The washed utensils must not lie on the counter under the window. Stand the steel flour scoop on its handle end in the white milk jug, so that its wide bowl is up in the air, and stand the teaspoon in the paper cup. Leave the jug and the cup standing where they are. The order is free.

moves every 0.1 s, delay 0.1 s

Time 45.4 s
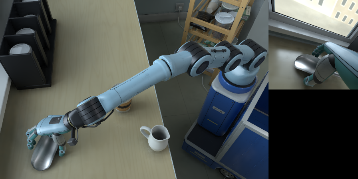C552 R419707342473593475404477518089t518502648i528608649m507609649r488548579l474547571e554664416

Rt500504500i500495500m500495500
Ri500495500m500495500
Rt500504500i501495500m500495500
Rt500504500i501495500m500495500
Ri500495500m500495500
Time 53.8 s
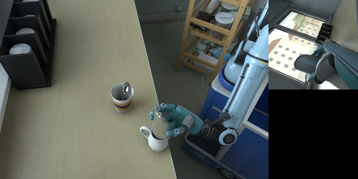C552 R522676352423466447443500582063t518512648i528595649m507592649r488551567l474550560e615616419

hold
Ri500501500m500501500
Rt501499500i500501500m500501500
Rt501497500i500503500m500503500
Rt500494500i500506500m500509500r500499502l501498502
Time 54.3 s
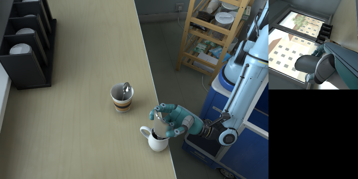C552 R522676352423466447443500582067t518511648i529597649m507594649r488551567l474550560e615616419

Rt500492500i500509500m500512500r500499505l500499504
Rt500491500i500510500m500513500r500499504l501498507
Rt500490500i500511500m500512500r500498508
Ri500508500m500509500l500500504
Rt500497500r500499506l500500502
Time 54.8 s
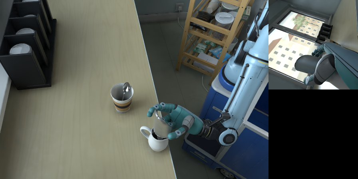C552 R522676352423466447443500582096t518498648i529612649m507611649r488548574l474547567e615616419

Rl500500502
R501500500
R503499502
R507498504l501499501
R512496508
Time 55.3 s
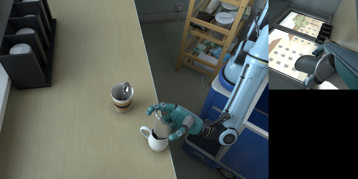C552 R523676353423466447443500582100t518497648i529614649m507615649r488548578l474547570e615616420

R517495511
R523492516
R528490518
R532489520
R533487521
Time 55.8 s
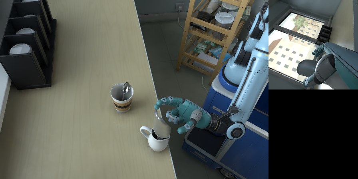C552 R532673359423466446443500582100t518497648i529614649m507615649r488548579l475546571e622611427

R533484522
R532482521
R529481519
R525482516
R518485512
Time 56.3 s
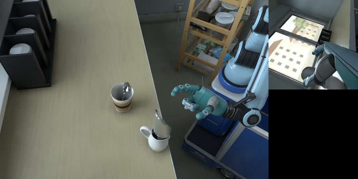C552 R547665369423466446443500582100t518497648i529614649m507615649r488548579l475546571e631604439

R512490508
R506494504
R503497502
hold
hold
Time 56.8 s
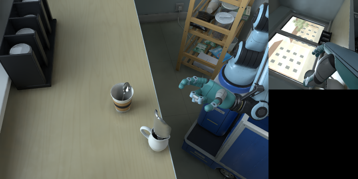C552 R551662372423466447443500582100t518497648i529614649m507615649r488548579l475546571e633602443

hold
hold
hold
hold
hold
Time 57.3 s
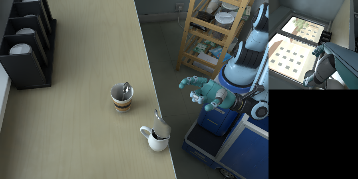C552 R551662372423466447443500582100t518497648i529614649m507615649r488548579l475546571e633602443

hold
hold
hold
hold
hold
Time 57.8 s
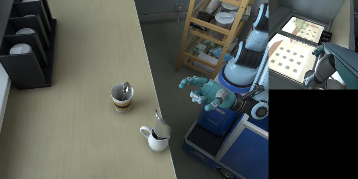C552 R551662372423466447443500582100t518497648i529614649m507615649r488548579l475546571e633602443

done
